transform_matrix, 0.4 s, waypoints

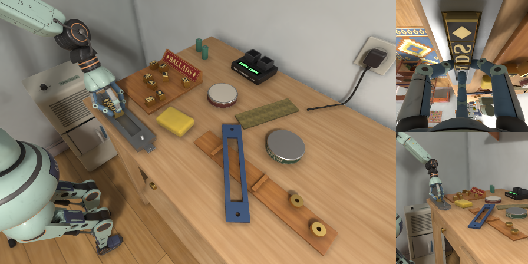R 351 -93 1028, 9 -43 -90, 92 -31 24, 23, tips 0 -23 146, 21 13 147, -9 5 142. Base. Camera 270 -696 1577, 36 52 -78, 82 -57 0
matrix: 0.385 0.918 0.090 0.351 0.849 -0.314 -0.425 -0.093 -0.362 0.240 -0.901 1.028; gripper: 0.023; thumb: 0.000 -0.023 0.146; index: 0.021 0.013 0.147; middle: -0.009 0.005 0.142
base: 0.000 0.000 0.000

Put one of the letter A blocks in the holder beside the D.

matrix: 0.385 0.919 0.090 0.351 0.849 -0.314 -0.424 -0.090 -0.361 0.240 -0.901 1.026; gripper: 0.008; thumb: 0.000 -0.019 0.146; index: 0.015 0.006 0.144; middle: -0.010 0.005 0.141
